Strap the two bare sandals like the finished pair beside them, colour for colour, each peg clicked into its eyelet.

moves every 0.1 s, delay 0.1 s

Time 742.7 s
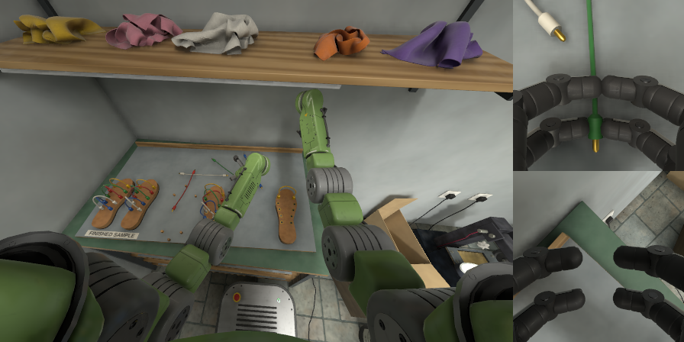C552 R568638411532591527565500424021t519482631i518519631m482519630r482481630e549598318 L480678383463585538571500570000t519508630i518495630m482486630r482510630e471622289

Lt500511501i500486501m500496501r500508501
Lt500509500m500495501r500508501
Lm500495501r500508501
Lt500501500i500497500m500494501r500507501
hold
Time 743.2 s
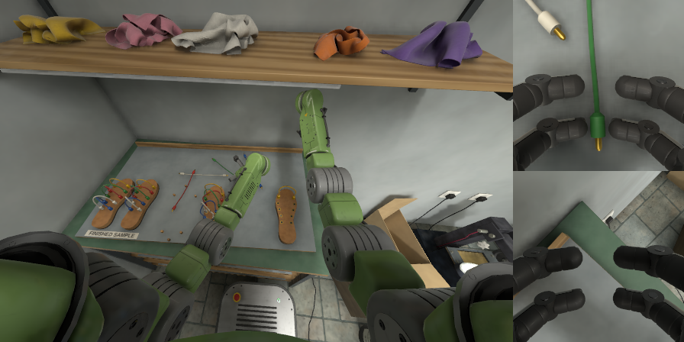C552 R568638411532591527565500424021t519482631i518519631m482519630r482481630e549598318 L480678383463585538571500570022t519519630i518482631m482484630r482517630e471622289

Lm500495502
Lr500504502
Lr500503502
hold
Lm500497502
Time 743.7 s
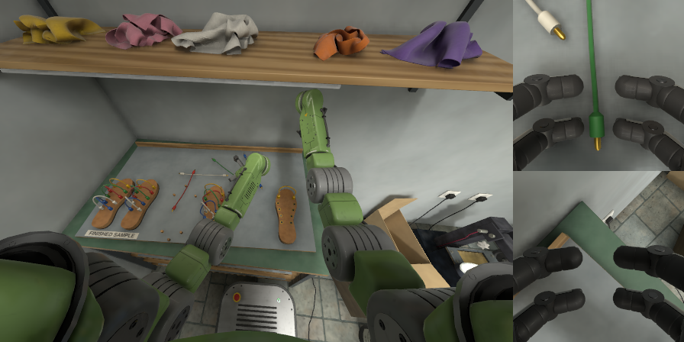C552 R568638411532591527565500424021t519482631i518519631m482519630r482481630e549598318 L480678383463585538571500570022t519519631i518481631m482481630r482520630e471622289

Lr500502502
hold
hold
L498498499498500498500m500497503
L497495500495500495500r500501503
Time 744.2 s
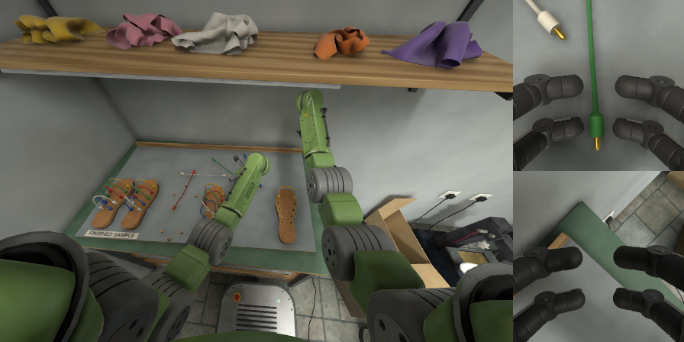C552 R568638411532591527565500424021t519482631i518519631m482519630r482481630e549598318 L480678383463585537571500570022t519519631i518481631m482481630r482520630e471622289

L497489501490499490500m500498502r500500502
L497484502485499484500m500502499r500498499
L497484501481498480500m500503498
Re500499501 L497488501479498479500r500498498e488469537
L498491500483499482500e489474532
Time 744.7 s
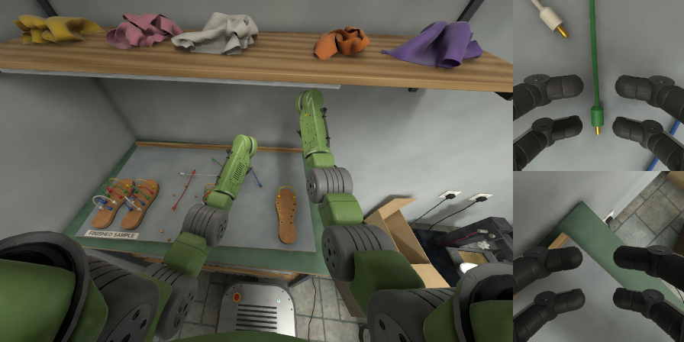C552 R568638411532591528565500424021t519482631i518519631m482519630r482481630e549598318 L479673383485598515570500572022t519519631i518481631m482480631r482519631e468615297

L499493500489499488500
L499497498494499494500
hold
hold
hold
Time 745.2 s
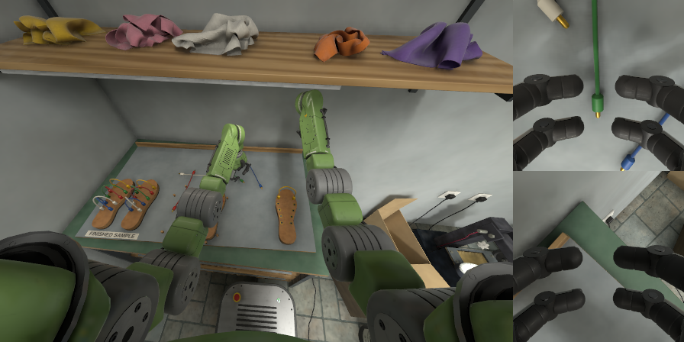C552 R568639411532591527565500424021t519482631i518519631m482519630r482481630e550598318 L479671383500600500569500573022t519519631i518481631m482481631r482519631e464607306

hold
hold
L500500500
L499501500
hold
hold
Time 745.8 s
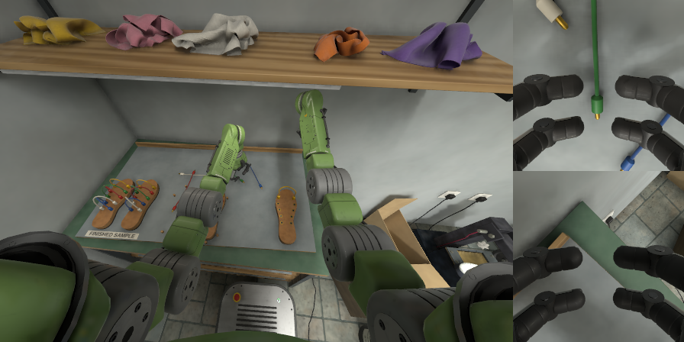C552 R568639411532591527565500424021t519482631i518519631m482519630r482481630e549598318 L479672383500600500568500573022t519519631i518481631m482481631r482519631e464607307

hold
L500505498
L500511498501499500500
L500518497500498500500
L500520498500497500500
L499516498
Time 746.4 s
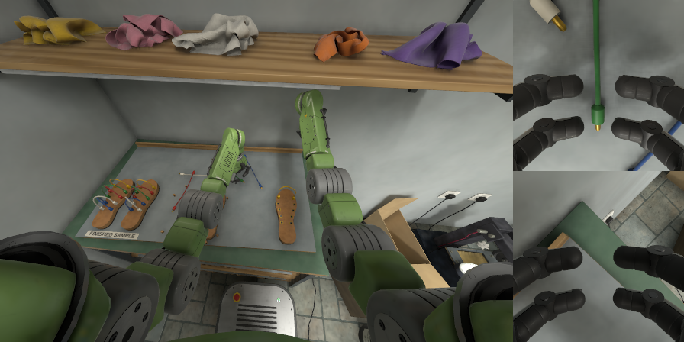C552 R568639411532591527565500424021t519482631i518519631m482519630r482481630e549598318 L479677383500600500567500574022t519519631i518481631m482481631r482519631e464610307

L500509499
L500504499
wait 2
Lt500498500i500503500m500503500r500497500
Lt500495500i500505500m500505500r500495500
Li500505500m500505500r500495500
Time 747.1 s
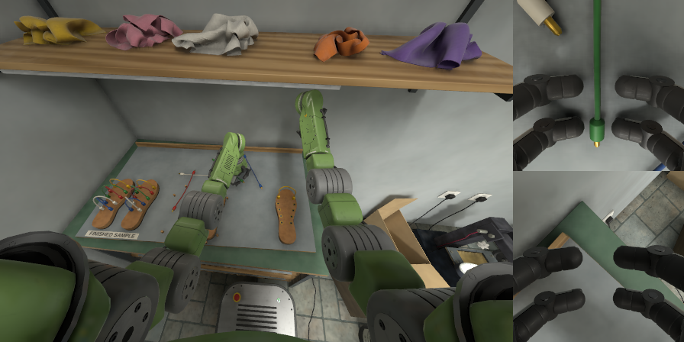C552 R568639411532591527565500424021t519482631i518519631m482519630r482481630e549598318 L479681383500600500566500575021t519519631i518482631m482482631r482518631e464612307

Lt500496500i500505500m500505500r500495500
Lt500497500i500505500m500505500r500495500
Lt500497500i500505500m500505500r500495500
Lt500496500i500505500m500501500r500500499
Lt500496499i500505499m500500499r500500499
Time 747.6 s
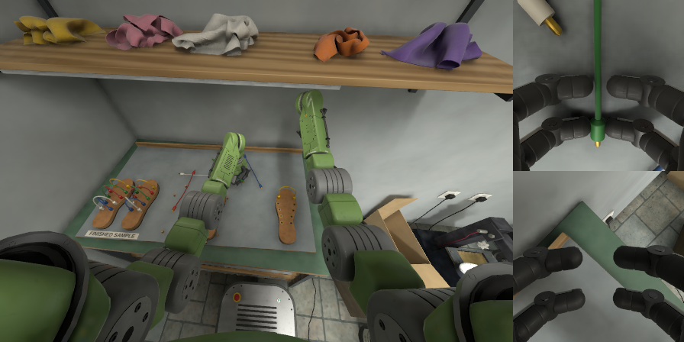C552 R568639411532591527565500424021t519482631i518519631m482519630r482481630e549598318 L479681383500600500566500575008t519512631i518489631m482487631r482512631e464612307

Lt500496500i500505500
Lt500496500i500505500
Lt500496500i500505500
Lt500495499i500506499
Lt500495496i500509494m500508496r500492496
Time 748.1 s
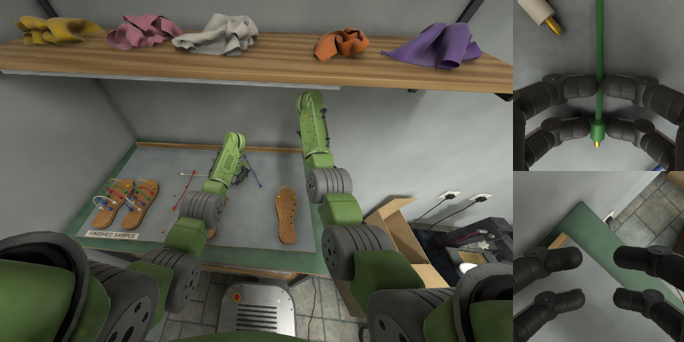C552 R568639411532591527565500424021t519482631i518519631m482519630r482481630e549598318 L479681383500600500566500575001t519509632i518492632m482487631r482513631e464612307

Lt500484487i500525480m500523484r500477484
Lt500476477i500535464m500534470r500467470
Lt499474475i500536460m500535466r500465467
Lm500534467
Lt498475478i500535463m500534468
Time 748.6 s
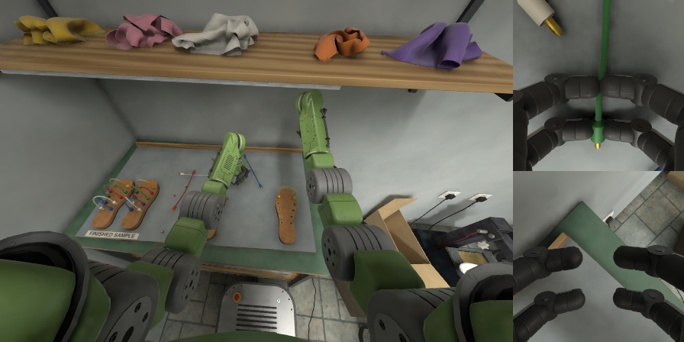C552 R568639411532591527565500424021t519482631i518519631m482519630r482481630e550598318 L479681383500600500566500575000t520507629i518494630m482490628r482511629e464612307

Lt498475478i500537463m500535468r500465468
hold
Lt497475479i500538462m500536467r500464467
Lt497475478
Lt497475477i500538460r500463466
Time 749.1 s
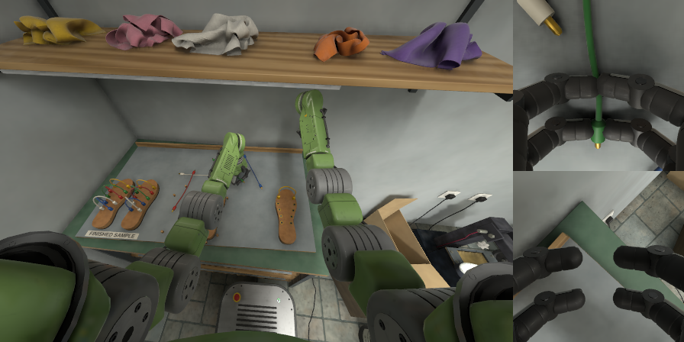C552 R568639411532591527565500424021t519482631i518519631m482519630r482481630e549598318 L479681383500600500566500575000t521505628i518494631m482490629r482511629e464612307

L500499498i500538459m500536466
hold
Lt496475475i500538458r500463465
hold
hold
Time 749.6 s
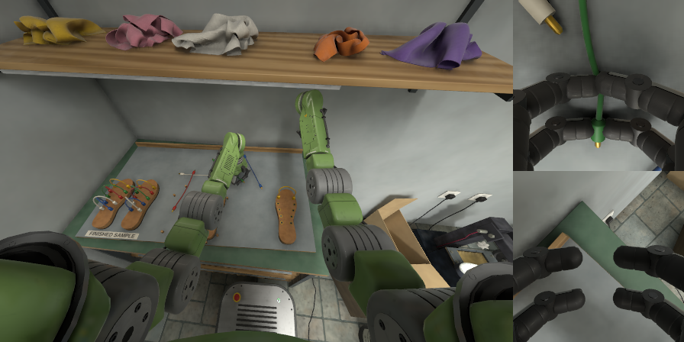C552 R568639411532591527565500424021t519482631i518519631m482519630r482481630e549598318 L479681383500600500566500575000t522504630i518495632m482490629r482510630e464612306

hold
L499494498
L500487498501500500500m500537465
L502477497506497500500
L506470493511494501500
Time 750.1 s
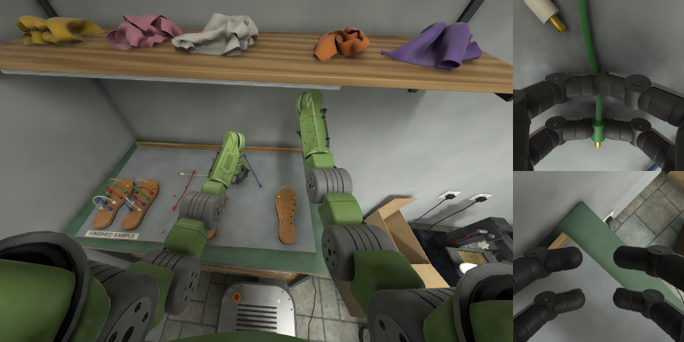C552 R568639411532591527565500424021t519482631i518519631m482519630r482481630e549598318 L479679382500600501566500575000t522504629i518494632m482490630r482510630e464611306

L512466486519489501500
L519465480525485501500
L527466473530483500500r500463464
L534467469532483498500
L538470465532484496500
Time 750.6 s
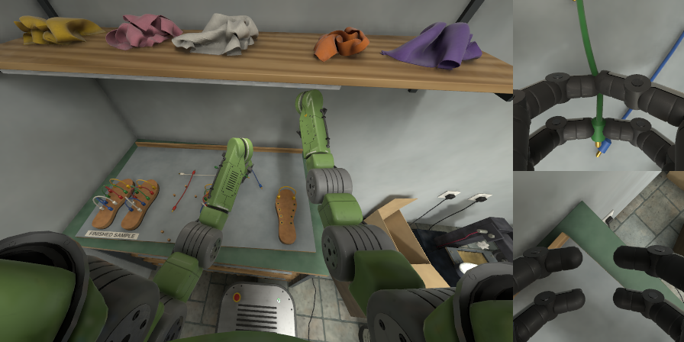C552 R568639411532591527565500424021t519482631i518519631m482519630r482481630e550598318 L486662376495593536550472582000t522504629i518494632m482490630r482511630e465621283

L539473464531485494500
L540476464530487493500
L540478464530489492500
L540479464531490491500
L540480465531491490500
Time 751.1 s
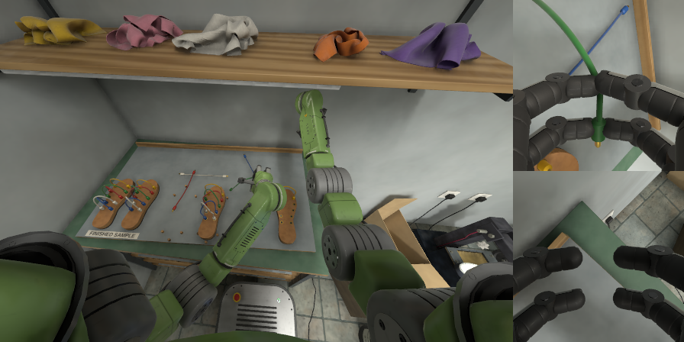C552 R568639411532591527565500424021t519482631i518519631m482519630r482481630e549598318 L506647360488562577525427563000t522504629i518494632m482490630r482511630e461631259

L539482467532493489500
L535485471531496491500
L531493478526500499500
L527502485518502511500
L523513493507505526500
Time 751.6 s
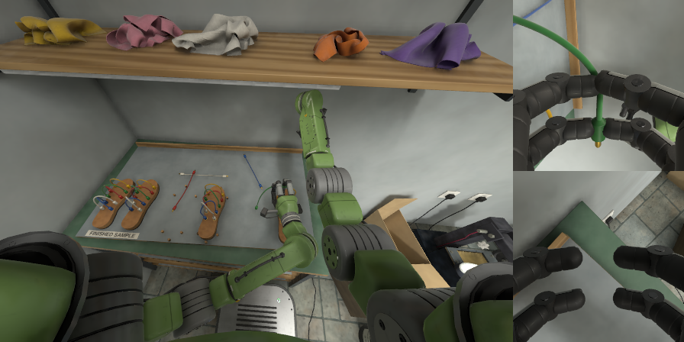C552 R568639411532591527565500424021t519482631i518519631m482519630r482481630e549598319 L524638345485517597509402519000t522504629i518494632m482490630r482511630e462637255

L520521499498506537500
L519526502493506543500
L519528503492506545500
L519528503492505543500
L518526503493504539500
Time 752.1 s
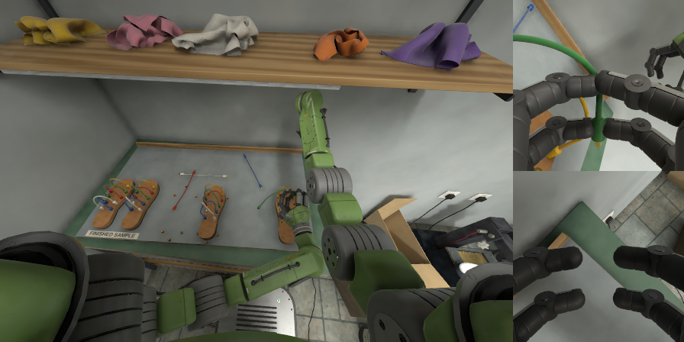C552 R568639411532591527565500424021t519482631i518519631m482519630r482481630e549598318 L535649345488509599567427515000t522504629i518494632m482490630r482511630e471636257

L514522503496503532500
L510519502498502526500
L507515501499501525500
L505511500500501526500
L503508499501501522500
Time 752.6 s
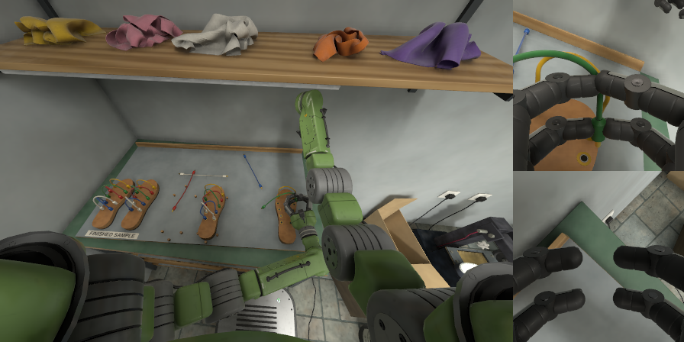C552 R567639411532591527565500424021t519482631i518519631m482519630r482481630e549598318 L542660347486508599596476516000t522504629i518494632m482490630r482511630e481635260

L502505499501500515500
L500502499500500508500
L499500499
hold
hold
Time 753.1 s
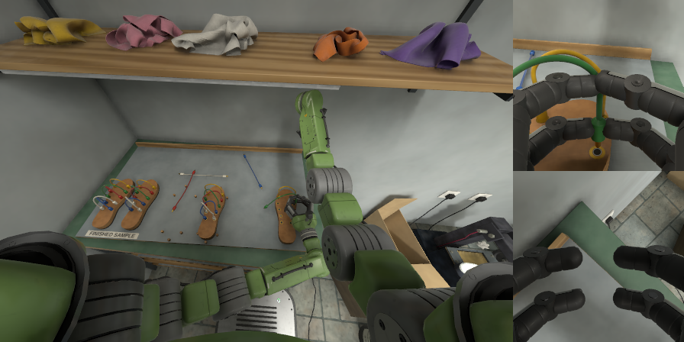C552 R567639411532591527565500424021t519482631i518519631m482519630r482481630e549598318 L543663347485504599599501515000t522504629i518494632m482490630r482511630e484634261

hold
L499501499
L499503499501500500500
L499506499
L499508500501501499500
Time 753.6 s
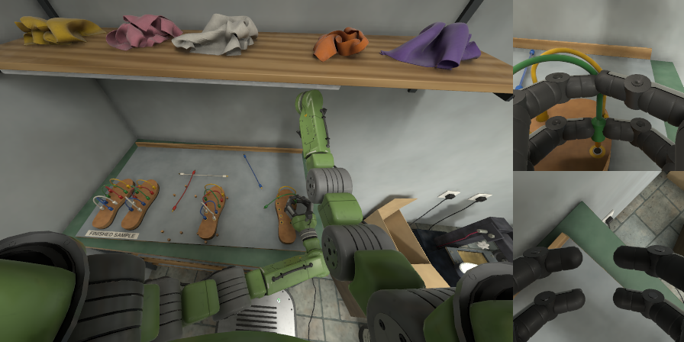C552 R568639411532591527565500424021t519482631i518519631m482519630r482481630e549598318 L543663347485504599599500515000t522504629i518494632m482490630r482511630e484634261

L499509499
L499510499i500538457
L498512499
L499512499
L499513499
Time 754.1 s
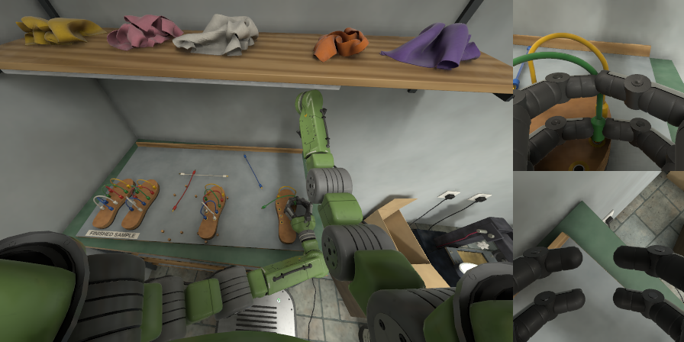C552 R568639411532591528565500424021t519482631i518519631m482519630r482481630e550598319 L544667347486502599599499514000t522504629i518494632m482490630r482510630e486635262

L499511499
R500500500 Lm500537464
hold
hold
hold
L498504499500499501500t496477478i500535463m500534469r500466469
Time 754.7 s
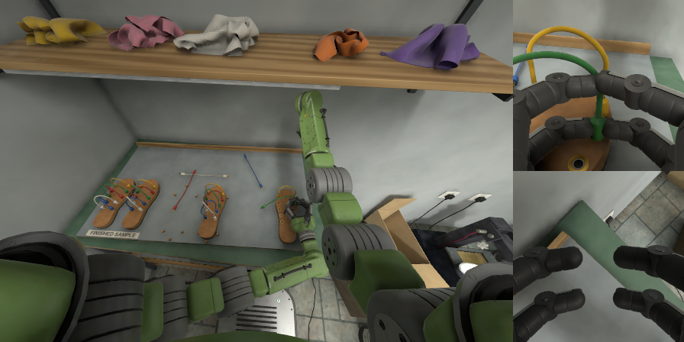C552 R568639412532591528565500424021t519482631i518519631m482519630r482481630e550598320 L544668347486503599599499514000t522504629i518494632m482490630r482510630e487635263

L498500499t496491489i500518483m500518486r500482486
L499499500t496511499i500491496m500494498r500506498
Lt497521500i500480498m500485500r500515500
Lt498524501i500477498m500483501r500518501
L498499498t499516503m500485502r500515502
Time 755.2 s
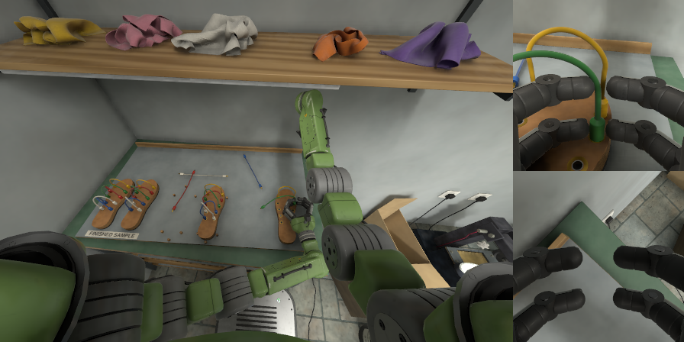C552 R567639411532591527565500424021t519482631i518519631m482519630r482481630e549598318 L543668347486503599599500514017t519518630i518484629m482482629r482517629e485635262

Lt500505501i500493501m500494501r500506501
Lt500498499i500500501m500500501r500500501
Lm500502500
hold
Lr500499500
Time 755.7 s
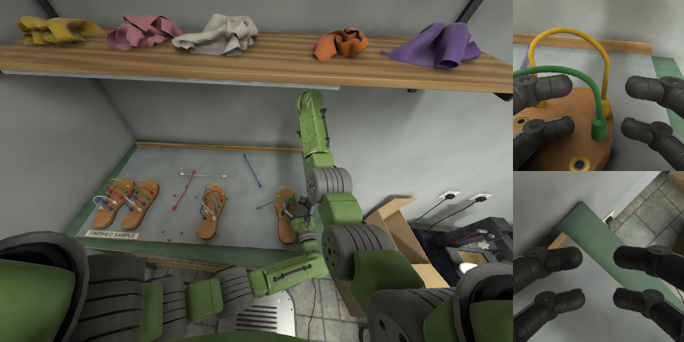C552 R567639411532591527565500424021t519482631i518519631m482519630r482481630e549598318 L543668346485502599599500515036t519526631i518474631m482474631r482526631e485635262

L500498496
L501497491
L502492483
L502486478
L500477478499500500500
L495470483498500500500t500498500i500503500m500503500r500497500
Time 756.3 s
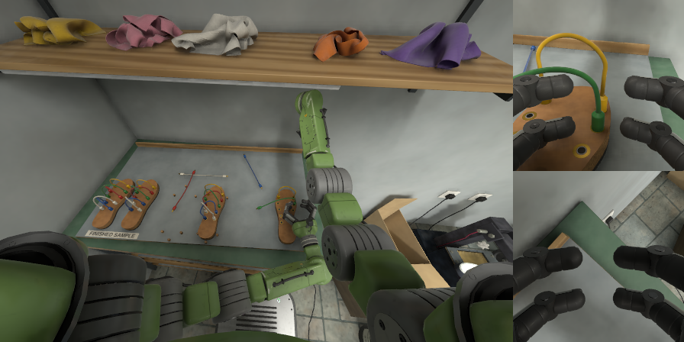C552 R567639411532591527565500424021t519482631i518519631m482519630r482481630e549598318 L544665341486503599599500514035t519525631i518474631m482474631r482526631e484635259

L485465498494500499500t500496500i500505500m500505500r500495500
L474463513490500499500i500505500r500495500
L462463526487499498500t500497500i500505500m500505500r500495500
L454465532485499498500t500498500
L451469532485500499500t500498500
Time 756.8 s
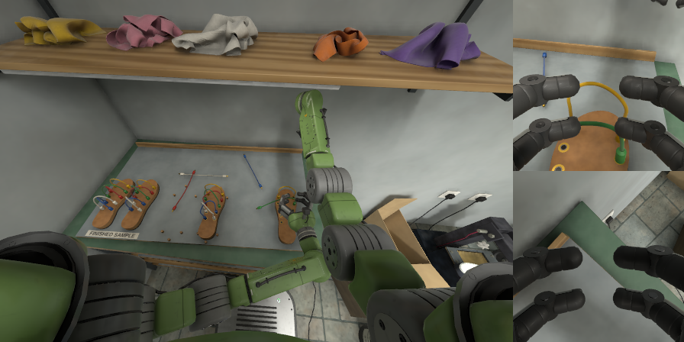C552 R567639411532591527565500424021t519482631i518519631m482519630r482481630e549598319 L535648343486517598599500514027t519522631i518479631m482479630r482521631e470632257

L451472529487500499500t500500499i500503499m500503499r500496499
L450476526488500499500t500494496i500512494m500512494r500488494
L448479524488499499500t500500499i500502499m500501499r500498499
L445483522487499499500t500499501i500498501m500498501r500503501
L443485521487500499500
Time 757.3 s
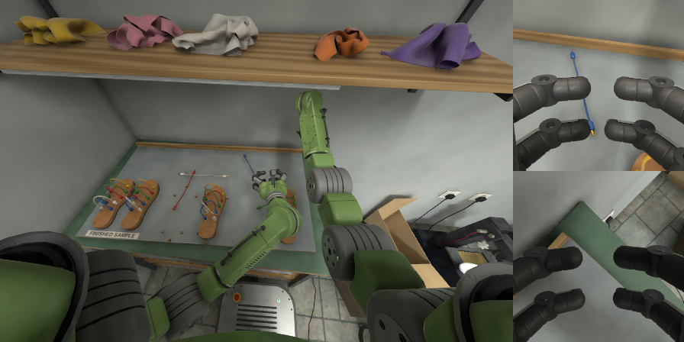C552 R568639411532591527565500424021t519482631i518519631m482519630r482481630e549598318 L509635358487541590599501513014t519517628i518488627m482488627r482512628e458627254

L441488520488500499500i500496502
L440491518488500500500
L440495515487501500500e500495507
L439497512487501499500e501498511
L438501510487501499500e500499516
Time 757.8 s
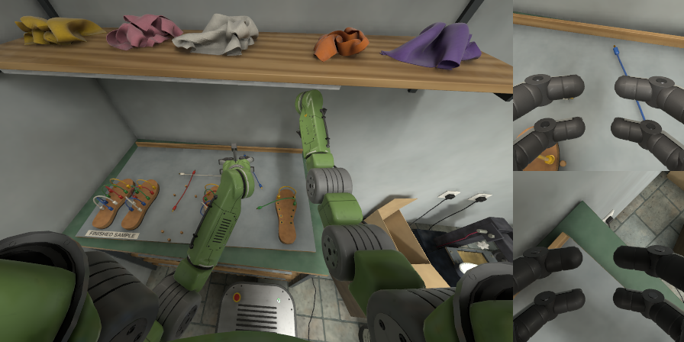C552 R568638411532591528565500424021t519482631i518519631m482519630r482481630e550598318 L479630368489561579599503512021t519519630i518482631m482482630r482518631e455622254

L438503508487501500500e498498521
Re500496500 L438509504486502500500e495498524
L438513501485503500500e492495526
L437519496483503500500e488495528
L438525491481504500500
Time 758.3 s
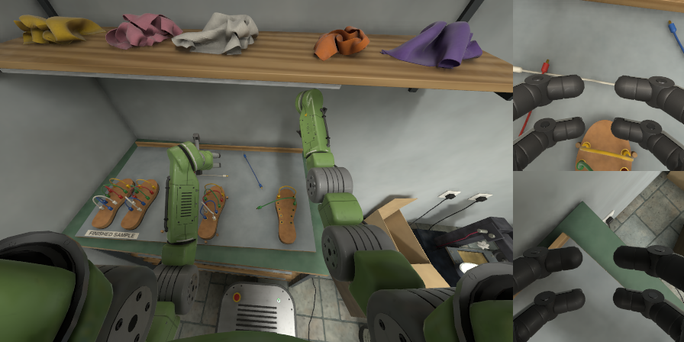C552 R568638411532591528565500424021t519482631i518519631m482519630r482481630e550598318 L447634371493578562600503507021t519519630i518482631m482482630r482518631e453621264

L443529486481504500500
L450532482481505500500
L459538476479505500500
L465541472479506500500
L473544468479507500500
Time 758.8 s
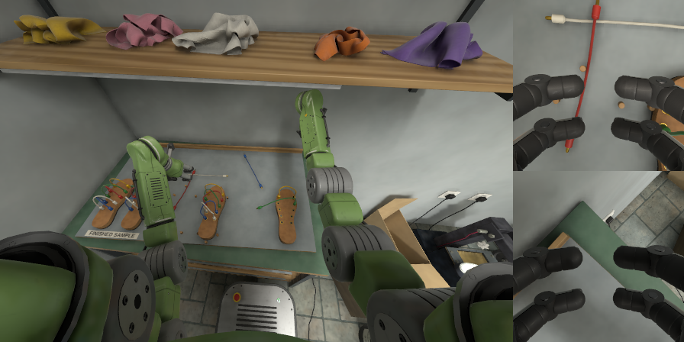C552 R568638411532591528565500424021t519482631i518519631m482519630r482481630e550598318 L419650363498595532600502497021t519518630i518482631m482482630r482518631e445617274

L479543467479506500500
L487534472483505501500
L492522481489503501500
L497511489495502501500
hold
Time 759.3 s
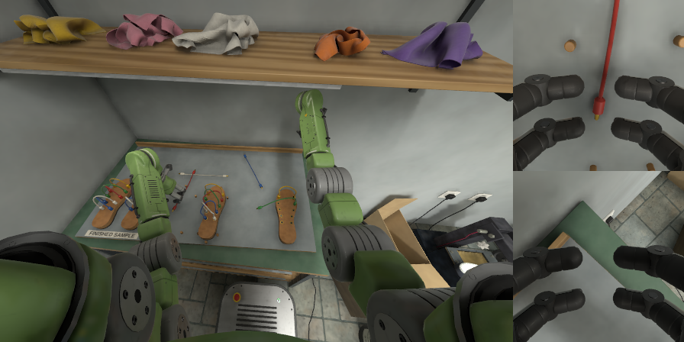C552 R568638411532591527565500424021t519482631i518519631m482519630r482481630e550598318 L410670348501600501599500487021t519518630i518482631m482482630r482518631e441615277

hold
L501499500500500500500
L500499500
hold
L500499499
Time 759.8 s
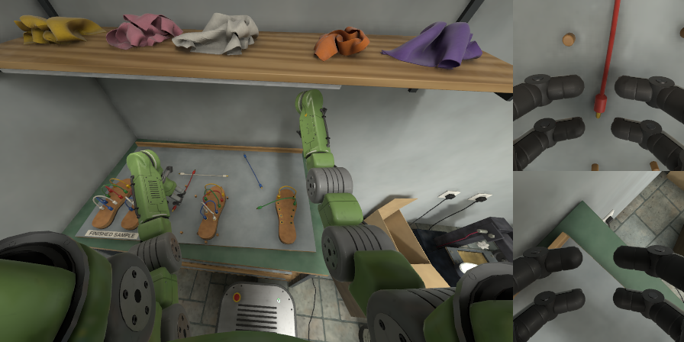C552 R568638411532591527565500424021t519482631i518519631m482519630r482481630e550598318 L409671347500600500599500486021t519518630i518482631m482482630r482518631e441615277

L501502499
L502506498
L502513498500499500500
L502518499
L502518499
